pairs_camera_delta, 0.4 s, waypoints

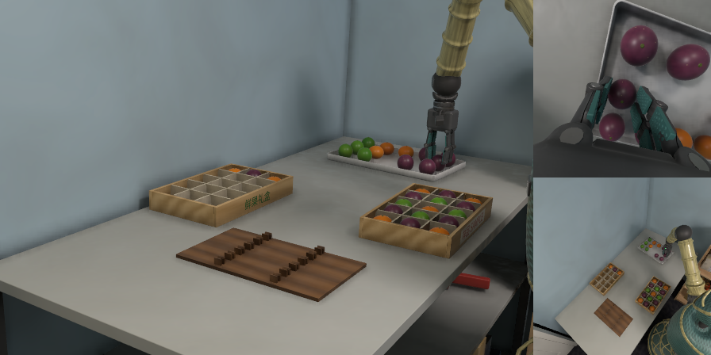R 536 -67 2070, -2 96 27, -78 -19 60, 43. Base. Camera 1321, 3 -96 -28

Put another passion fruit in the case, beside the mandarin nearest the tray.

position x=-1 y=-41 z=-13 rotation rx=+0.1 ry=+0.0 rz=+0.0 grip=-4
